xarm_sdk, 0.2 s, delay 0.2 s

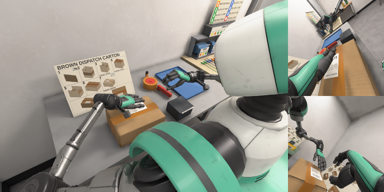R 440 -179 207, 23 81 -54, 14 52 84, 40, tips 15 19 124, 24 74 125, 6 74 126, -10 40 66, -22 39 59. L 436 57 117, 6 -13 -99, -27 95 -14, 28, tips 56 -104 74, 26 -143 97, 5 -151 105, -18 -145 97, -40 -123 85. Base. Camera 0 312 692, 59 -46 -66, -56 -83 7
right.set_servo_cartesian([440.1, -178.8, 207.2, 122.5, 0.0, 164.5])
right.set_gripper_position(353)
right.move_thumb(14.9, 19.3, 124.3)
right.move_index(23.6, 74.1, 125.3)
right.move_middle(6.4, 74.3, 125.8)
right.move_ring(-10.0, 40.0, 66.0)
right.move_little(-21.6, 38.6, 59.3)
left.set_servo_cartesian([436.2, 56.6, 117.4, -171.8, 1.0, -163.8])
left.set_gripper_position(251)
left.move_thumb(55.7, -103.6, 74.4)
left.move_index(26.4, -143.0, 97.0)
left.move_middle(4.7, -150.9, 105.4)
left.move_ring(-17.7, -145.0, 97.3)
left.move_little(-40.2, -122.6, 84.7)
base.move(0.0, 0.0, 0.0)

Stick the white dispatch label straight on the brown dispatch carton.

right.set_servo_cartesian([431.7, -200.8, 215.2, 124.0, -0.3, 160.8])
right.set_gripper_position(606)
right.move_thumb(14.9, 2.9, 124.3)
right.move_index(23.6, 90.6, 125.3)
right.move_middle(6.4, 90.4, 125.3)
right.move_ring(-10.4, 40.4, 65.9)
right.move_little(-21.0, 38.4, 58.7)
left.set_servo_cartesian([434.4, 104.2, 149.5, -171.6, 1.0, -163.6])
left.set_gripper_position(254)
left.move_thumb(55.6, -103.7, 74.3)
left.move_index(26.3, -142.9, 97.1)
left.move_middle(4.6, -153.8, 101.3)
left.move_ring(-17.4, -145.2, 97.4)
left.move_little(-39.9, -122.8, 85.3)
base.move(0.1, 0.0, 0.0)
